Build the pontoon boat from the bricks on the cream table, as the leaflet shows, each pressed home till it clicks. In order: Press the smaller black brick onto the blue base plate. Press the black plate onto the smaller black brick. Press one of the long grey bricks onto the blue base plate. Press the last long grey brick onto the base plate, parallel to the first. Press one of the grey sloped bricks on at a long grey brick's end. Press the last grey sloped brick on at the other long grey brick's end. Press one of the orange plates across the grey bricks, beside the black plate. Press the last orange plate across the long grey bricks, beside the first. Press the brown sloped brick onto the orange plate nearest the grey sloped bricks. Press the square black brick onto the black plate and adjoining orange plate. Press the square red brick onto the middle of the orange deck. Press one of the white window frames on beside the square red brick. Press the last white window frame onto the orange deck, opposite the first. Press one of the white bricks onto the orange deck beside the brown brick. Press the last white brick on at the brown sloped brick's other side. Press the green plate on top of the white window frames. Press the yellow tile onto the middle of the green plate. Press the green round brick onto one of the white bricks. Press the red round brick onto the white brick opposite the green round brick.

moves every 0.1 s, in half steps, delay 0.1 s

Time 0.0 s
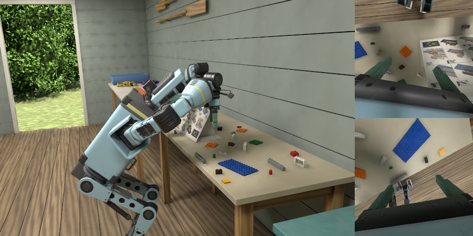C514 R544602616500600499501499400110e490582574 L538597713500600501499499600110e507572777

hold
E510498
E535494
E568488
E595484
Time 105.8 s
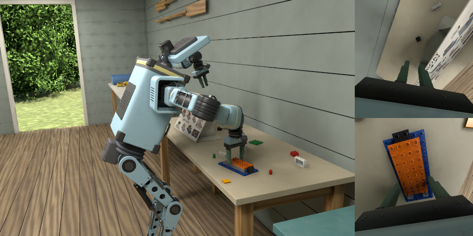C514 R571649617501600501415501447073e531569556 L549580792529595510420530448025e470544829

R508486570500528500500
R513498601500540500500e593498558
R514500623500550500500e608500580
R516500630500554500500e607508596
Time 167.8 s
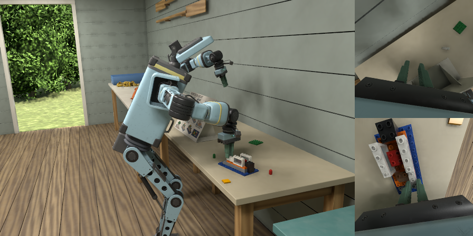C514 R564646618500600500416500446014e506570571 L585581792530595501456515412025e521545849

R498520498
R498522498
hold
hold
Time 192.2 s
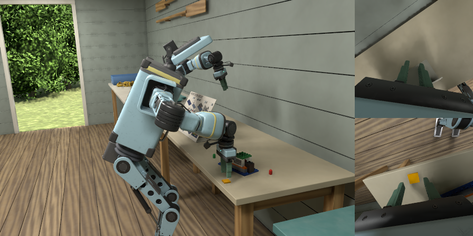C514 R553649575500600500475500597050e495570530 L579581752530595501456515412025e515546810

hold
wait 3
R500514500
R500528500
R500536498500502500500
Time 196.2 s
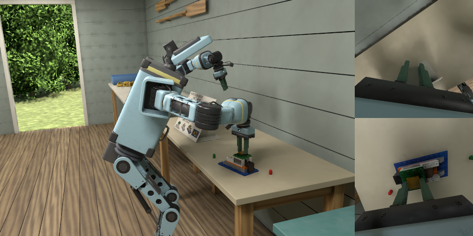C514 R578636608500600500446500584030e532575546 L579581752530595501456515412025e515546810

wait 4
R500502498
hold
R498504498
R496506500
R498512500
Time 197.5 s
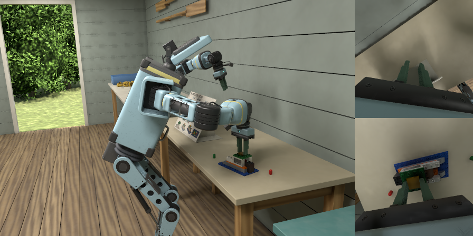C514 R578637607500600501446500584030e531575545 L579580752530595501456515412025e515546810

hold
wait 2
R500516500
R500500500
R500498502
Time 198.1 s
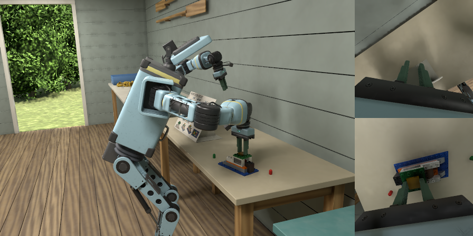C514 R578637607500600501446500584030e531575545 L579581752530595501456515412025e515546810

hold
R498502502
R498504500
R498512500
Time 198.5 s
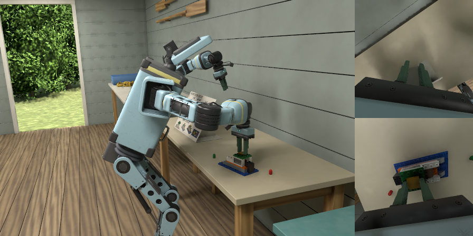C514 R578636607500600500446500584030e532575546 L579580752530595501456515412025e515546810

R500520500
R500526500
R500528500
R500530500
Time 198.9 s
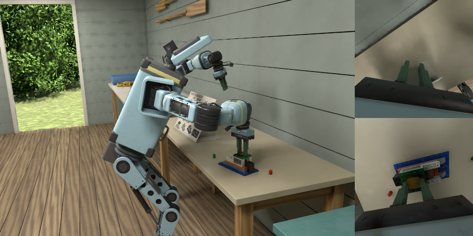C514 R578638607501600500446500584030e531576546 L579580752530595501456515412025e515546810

hold
hold
R500516500
R500504500500500500510
R500502500e500490498
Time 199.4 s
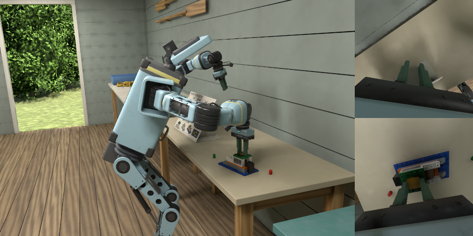C514 R578638607501600500446500584030e531576546 L579581752530595501456515412025e515546810

Re502492500
hold
R500498500
R500488500
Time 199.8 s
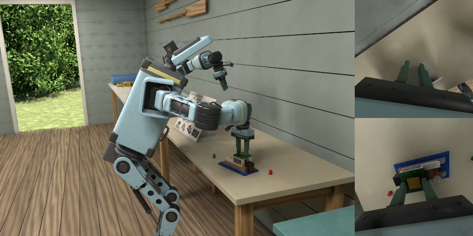C514 R578638607501600500446500584040e532575545 L579581752530595501456515412025e515546810

R498476504500500500493
R489480518
R478490535
R461498558
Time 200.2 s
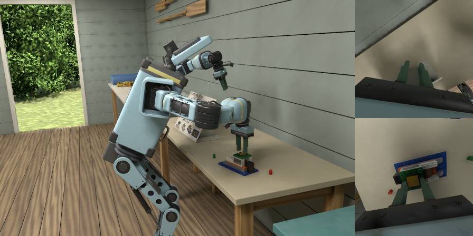C514 R577634609500600500446500584033e532574546 L579580752530595501456515412025e515546809

R449500578
R440500589
R438502591
R438518589e550518556
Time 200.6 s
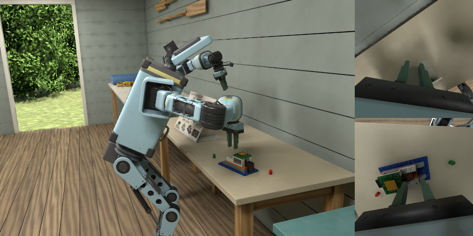C514 R567634624501600500446501584033e539576552 L579581752530595501456515412025e515546809

R438536589e551528566
R440558585500500502500e545544572
R447572578e535556572
R464556554
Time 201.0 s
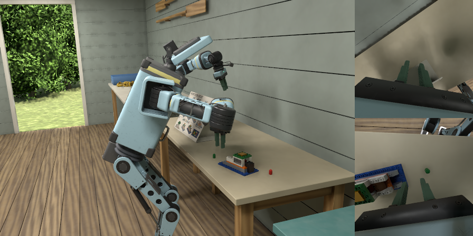C514 R553641643500600499446501584033e549583566 L579581752530595501456515412025e515546809

R479532529
R491512512
hold
hold
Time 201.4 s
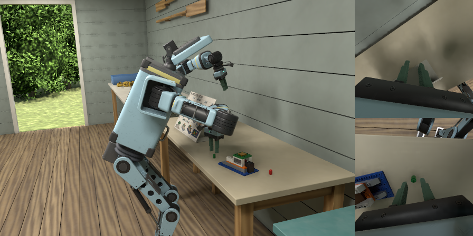C514 R548649651500600500446500584033e552589574 L579581752530595501456515412025e515546809

hold
R500510500
R500520502
R498526502
R500528502500500500483
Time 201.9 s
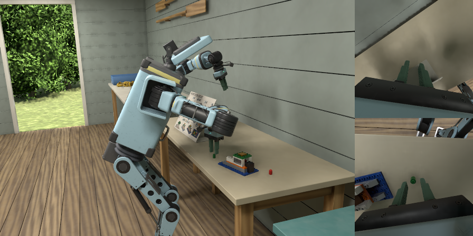C514 R548651651500600500446500584033e552591574 L579581752530595501456515412025e515546810

R498522500
R500510500
R500504500
hold
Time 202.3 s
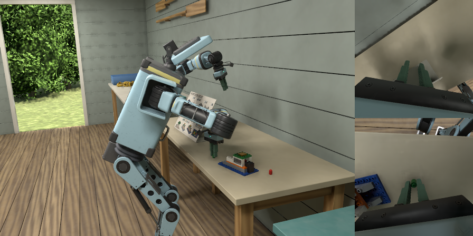C514 R548656651500600500446500584016e551593574 L579581752530595501456515412025e515546810

R500500500
R500500500500500500484
hold
R500500500
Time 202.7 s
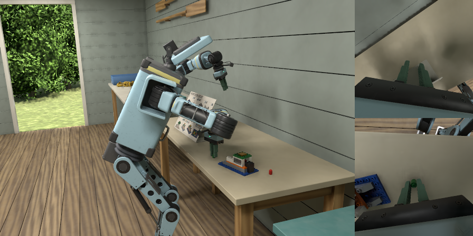C514 R548656652500600500446500584015e551593575 L579581752530595501456515412025e515546810

hold
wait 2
R508472492
R519442483
R540426462
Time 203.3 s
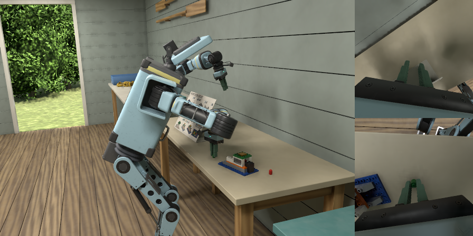C514 R548654651500600500446500584014e551592574 L579581752530595501456515412025e515546810

R559428440
R573450427e471448437
R575476423
R571494427500500500500
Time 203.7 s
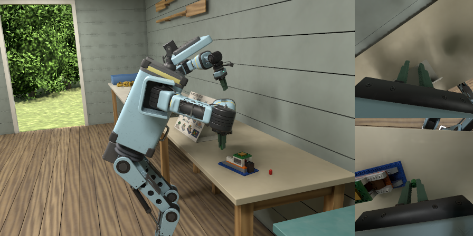C514 R560640640500600500446500584014e548581563 L579581752530595501456515412025e515546810

R563500437
R542506458
R519512479
R506514494
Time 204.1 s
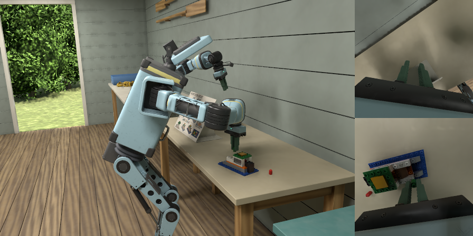C514 R573639627500600500446500584014e542578556 L579581752530595501456515412025e515545810

R502508500
hold
R500500500
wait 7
R500502500
R500504500
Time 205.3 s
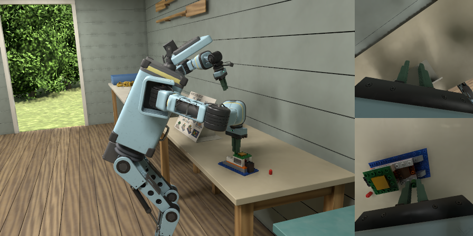C514 R573641626500600500446500584014e542579555 L579581752530595501456515412025e515545810

R498504500
R498506500
R498510500
R500514500
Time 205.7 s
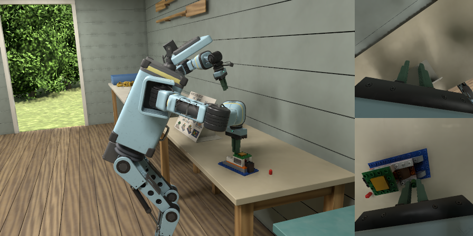C514 R573642626500600500446500584014e542579555 L579581752530595501456515412025e515545810

R500516500
R500516500
R500518500
hold
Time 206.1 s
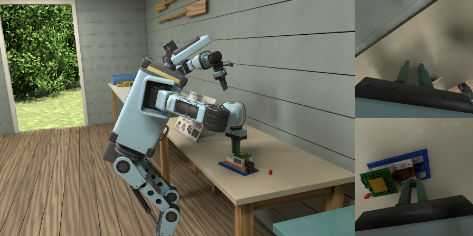C514 R573643626500600500446500584014e542580556 L579580752530595501456515412025e515545810

hold
R500510500
R500502500500500500510
hold
hold
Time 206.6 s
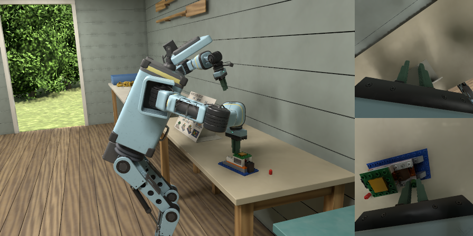C514 R573643626500600500446500584015e542580555 L579581752530595501456515412025e515546810

R500500500
R500494500
R500468500
R502444500500500500509
